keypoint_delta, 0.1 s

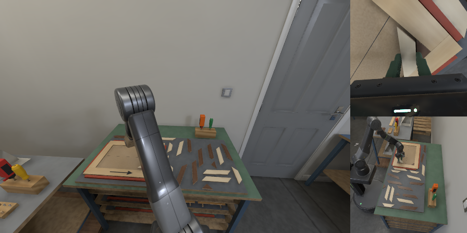R -191 654 552, 0 100 0, 66 0 -75, 30. Base. Camera 1517, 0 47 88, 100 0 0

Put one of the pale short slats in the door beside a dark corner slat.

R500502500520500477480500523 B500500500
